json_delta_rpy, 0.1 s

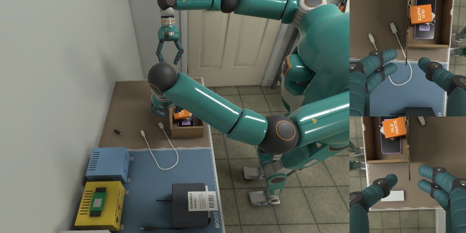R 620 -147 218, -1 37 -93, 100 1 -1, 29, tips 0 -24 145, 12 23 147, -12 22 147. L 618 145 218, 0 -38 -93, -100 0 0, 30, tips 0 24 145, 12 -23 147, -12 -23 147. Base. Camera 573 642 763, 4 -65 -76, -100 0 -5

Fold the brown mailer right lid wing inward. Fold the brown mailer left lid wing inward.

{"right": {"position": {"x": 0.7, "y": 3.9, "z": -7.5}, "grip": 0.15}, "left": {"position": {"x": 0.8, "y": -2.4, "z": -7.7}, "rotation": {"roll": 0.0, "pitch": 0.0, "yaw": 0.3}, "grip": 0.15}}
